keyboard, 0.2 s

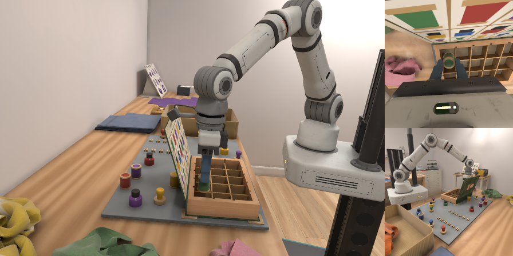R 51 294 595, 0 100 0, 3 0 100, 30. Camera 402, 2 29 96, 100 -7 0

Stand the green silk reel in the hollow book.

> f6 x30
